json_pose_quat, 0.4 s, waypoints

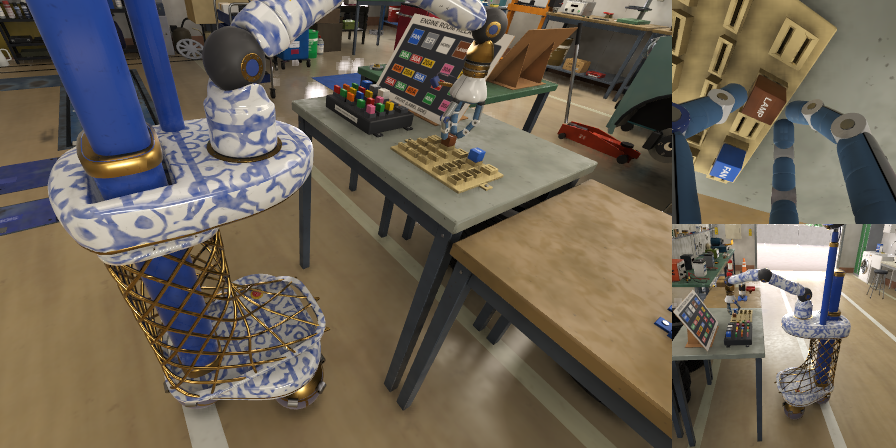R 619 -108 904, -1 0 -100, 100 1 -1, 26, tips 0 -41 147, 9 5 147, -9 5 148. Base. Camera -129 -655 1254, 44 64 -63, 85 -52 7
{"arm": {"position": [0.619, -0.108, 0.904], "rotation": [0.003, -0.703, -0.711, 0.001], "gripper": 0.026, "thumb": [0.000, -0.041, 0.147], "index": [0.009, 0.005, 0.147], "middle": [-0.009, 0.005, 0.148]}, "base": [0.000, 0.000, 0.000]}

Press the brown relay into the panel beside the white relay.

{"arm": {"position": [0.619, -0.107, 0.898], "rotation": [-0.001, -0.705, -0.709, -0.001], "thumb": [0.000, -0.042, 0.147]}}
